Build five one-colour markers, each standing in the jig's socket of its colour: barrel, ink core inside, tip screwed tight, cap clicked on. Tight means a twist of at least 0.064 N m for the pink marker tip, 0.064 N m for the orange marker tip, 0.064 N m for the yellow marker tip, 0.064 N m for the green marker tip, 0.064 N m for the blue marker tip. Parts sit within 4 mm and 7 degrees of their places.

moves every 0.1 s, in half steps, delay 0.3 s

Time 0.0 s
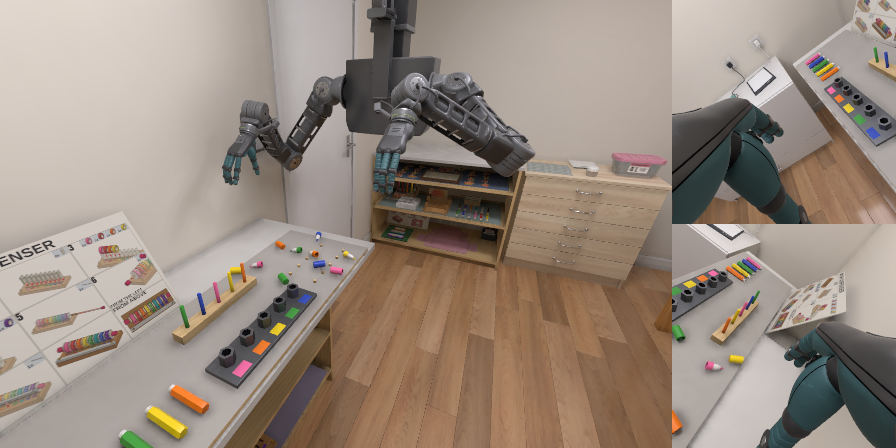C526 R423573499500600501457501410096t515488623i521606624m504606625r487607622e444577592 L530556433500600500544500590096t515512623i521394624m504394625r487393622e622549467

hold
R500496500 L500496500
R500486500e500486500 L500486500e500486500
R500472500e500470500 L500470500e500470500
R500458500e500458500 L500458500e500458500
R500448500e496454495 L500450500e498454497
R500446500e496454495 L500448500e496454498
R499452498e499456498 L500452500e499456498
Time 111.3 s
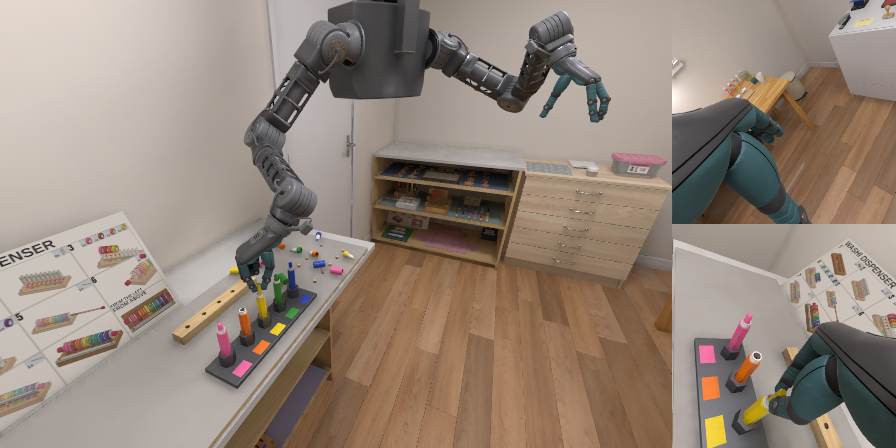C526 R452609395497600497408496460000t516535625i517555626m506544567r490541559e445540489 L650522460500600500444500583096t515512623i521394624m504394625r487393622e666514557

hold
R501502501500502500500t500505498i501495498
R501502501500504500500t500502500i500498500
R500500500500504500500t500499500i500501500
R499498501501504501500t500497500i500503500
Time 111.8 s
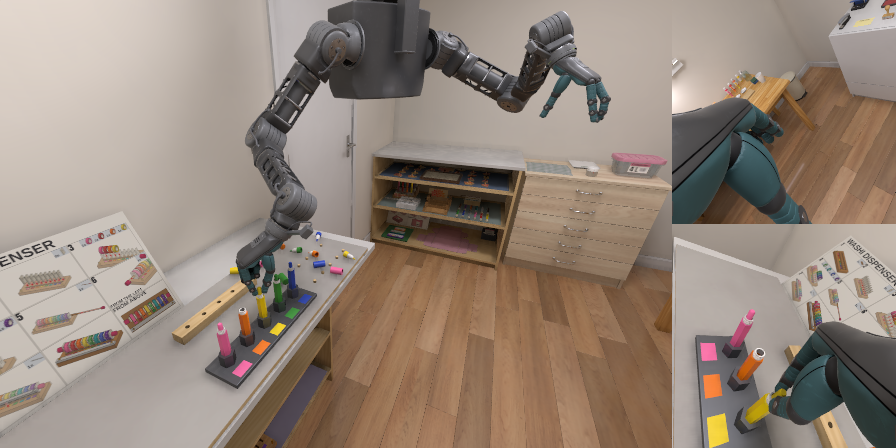C526 R452610395497600497408496460000t516535625i517555626m506544567r490541559e445540489 L650522460500600500444500583096t515512623i521394624m504394625r487393622e666514557

R500490503501504501500t500495500i499506500
R499478507t500491499i498517499m500500503r500499503
R489466526500506500500i498517499m500500505r500499505
R476466547501510499500t499498500i499509499m500500502r500499505
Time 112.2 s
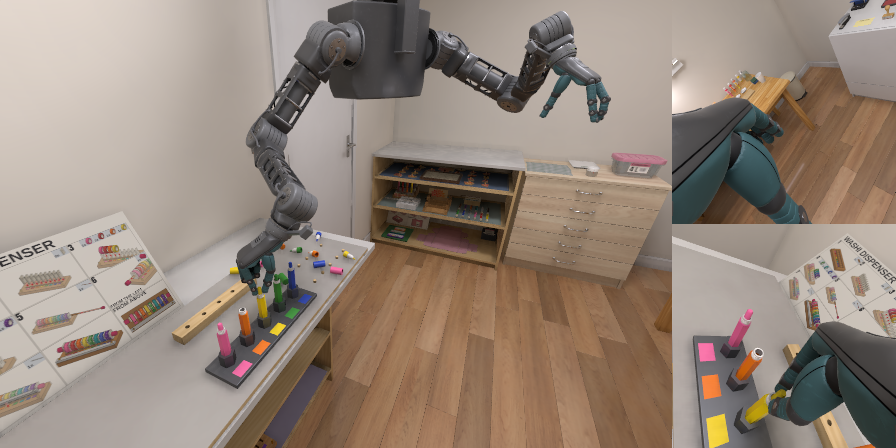C526 R452609395496600498407496463003t516532625i517555626m506544567r490541559e446540489 L650522460500600500444500583096t515512623i521394624m504394625r487393622e666515557

R463476575501516499500t499502500i500500499m500500502r500500504e471486561
R451486592501522496500i500496499m500500502e471484578
R444492605501524496500e477484589
R446494607503524497500m500500502r500500501e484482591
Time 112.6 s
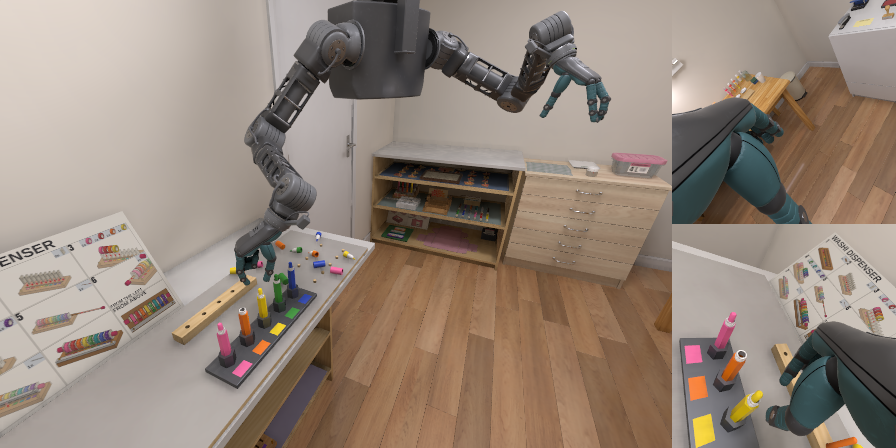C526 R449603402497600498405496468017t515525624i515570626m506544570r490540564e442538497 L650522460499600500444500583096t515512623i521394624m504394625r487393622e666514557

R449494598501520499500i500499500m500500502e488480586
R454496587501516499500e494478578
R464506571501512499500e498482562
R472516554501510499500
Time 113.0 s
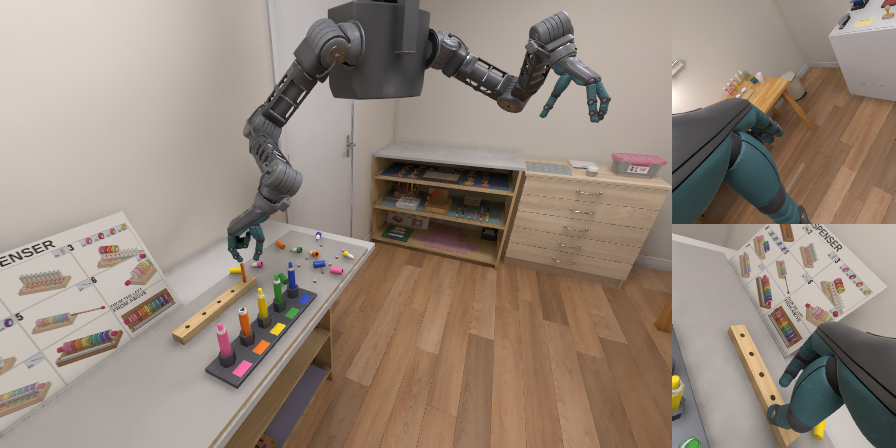C526 R438601423499600499401499484013t515527624i515566625m506544573r490540566e438535515 L650522460499600500444500583096t515512623i521394624m504394625r487393622e666515557

R483524531
R492526514
R500518503
hold
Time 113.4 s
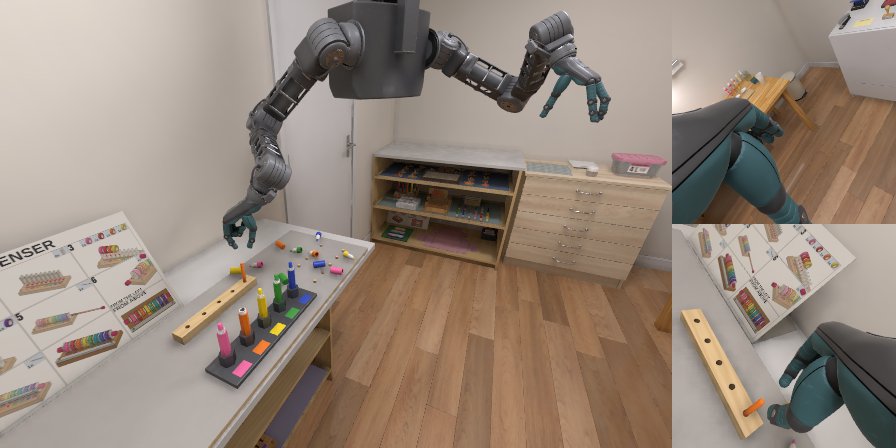C526 R431603437500600500400500492012t515527624i515566625m506543574r490540566e438532526 L650522460499600500444500583096t515512623i521394624m504394625r487393622e666515557

hold
hold
R497514494
R496530487
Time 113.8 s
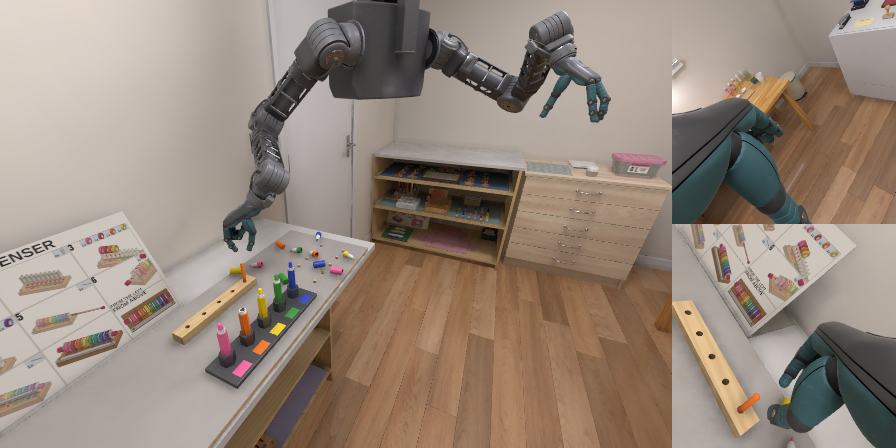C526 R431606438500600500400500492012t515527624i515566625m506543574r490540566e438533526 L650522460500600500444500583096t515512623i521394624m504394625r487393622e666515557

R494548483
R494554486e508514474
R497546492e505510480
R499532496
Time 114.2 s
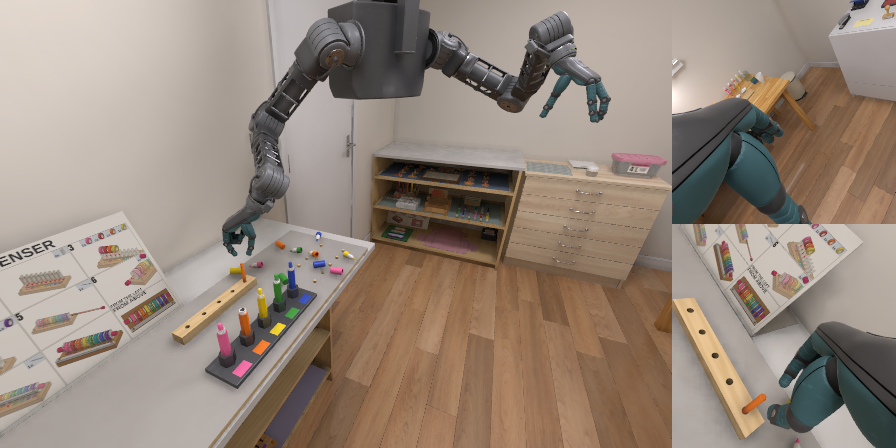C526 R430611436500600500400500492012t515527624i515566625m506543574r490540566e440535523 L650522460500600500444500583096t515512623i521394624m504394625r487393622e666515557

R500516500
hold
hold
Rt500504500i500496500
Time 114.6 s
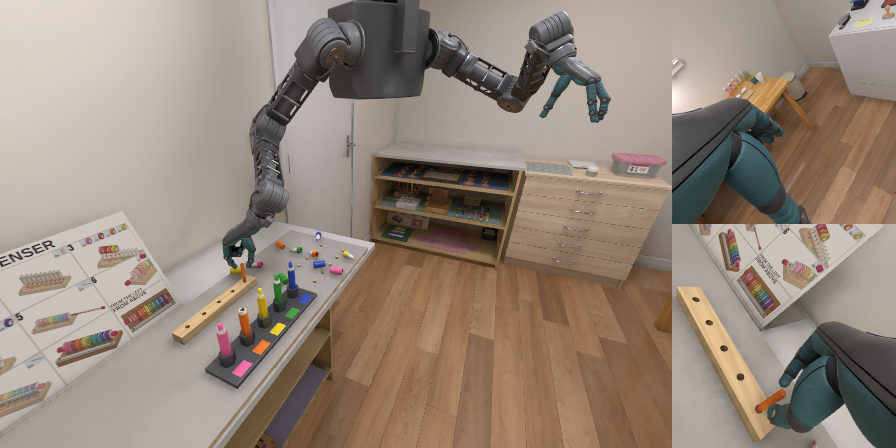C526 R430618435500600500400500492012t515527624i515566625m506543574r490540566e441536520 L650522460500600500444500583096t515512623i521394624m504394625r487393622e666514557

hold
Rt500504500i500496500
Rt500504500i500495500
Rt500504500
Rt500504500i501495500
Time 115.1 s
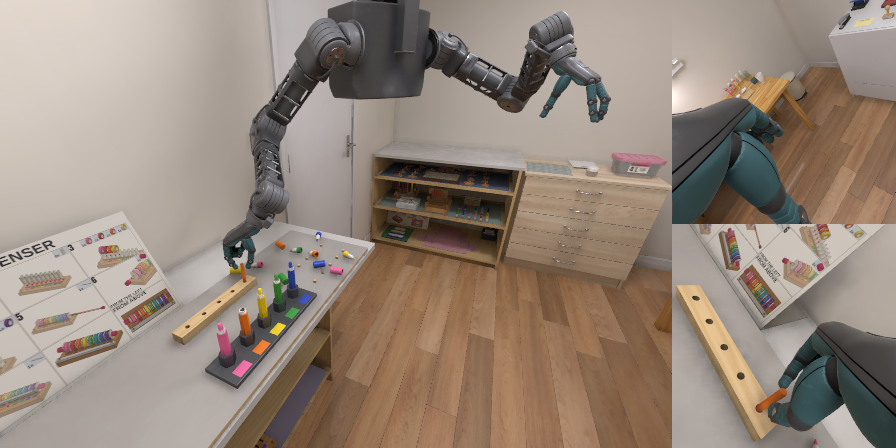C526 R430618435500600500400500492007t515531624i515563625m506544574r490540566e441536520 L650522460500600500444500583096t515512623i521394624m504394625r487393622e666514557

Rt500504500i501495500
Rt500504500i501495500
Rt500501499i500498499
Rt500504498i500496498m500500498r500500498
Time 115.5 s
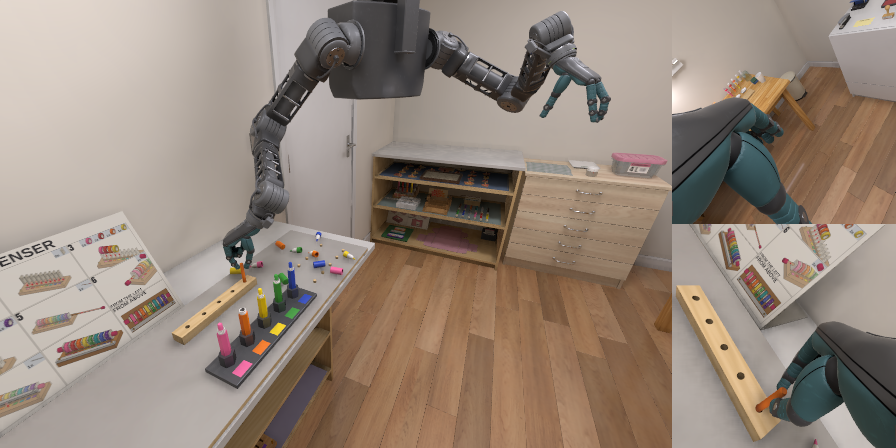C526 R430618435500600500400500492001t515535624i516558626m506544574r490540566e441536520 L650522460500600500444500583096t515512623i521394624m504394625r487393622e666514557

R500498500m500500497r500500497
R500484500t501506499i501495499m500500497
R501466499m500500497r500500497
R501440493m500500497
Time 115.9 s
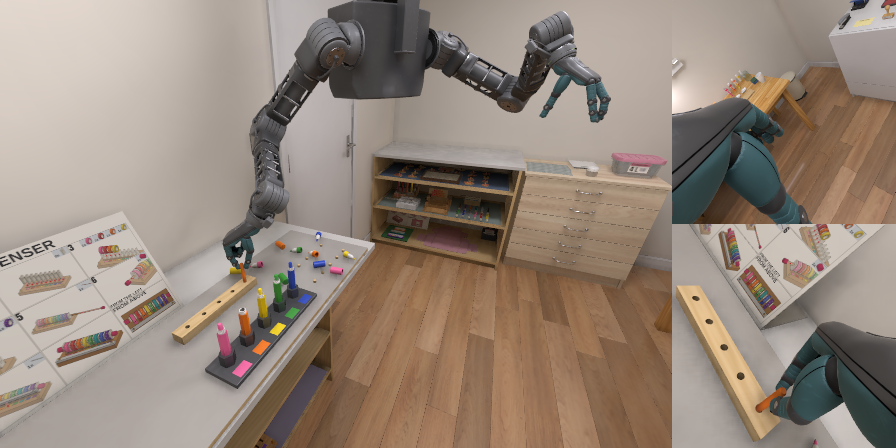C526 R430618435500600500400500492000t515535624i516556625m506544573r490540565e441536520 L650522460500600500444500583096t515512623i521394624m504394625r487393622e666514557

R504422482500496500500t500505499r500501498e479480499
R514420449500490500500e477486469
R526430416500482500500t500506498i501494498m500500499r500501499e481496437
R534442391500478500500r500500499e488502412
